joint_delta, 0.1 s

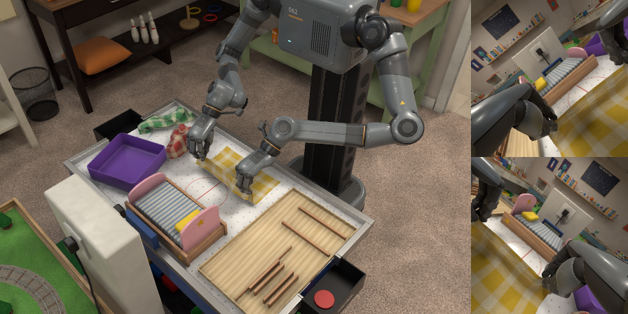R joints 13 31 -43 113 -3 -64 52, 557 -89 78, 19 6 -98, 97 11 20, 0, tips 16 38 123, 24 51 125, 6 50 124, -13 47 121. L joints 22 47 -53 114 2 -59 65, 562 110 78, 20 -5 -98, -97 13 -21, 0, tips 16 -36 124, 24 -50 125, 6 -50 125, -13 -48 121. Torso joints 628. Base. Camera 1203 753 1070, -50 -52 -69, -70 72 -4

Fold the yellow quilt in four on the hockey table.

R496501498504492499501500t504523491i499485494m500495497r499501500 L498502500504501498500500t503474490i499516493m500508496r499499500 B500500500
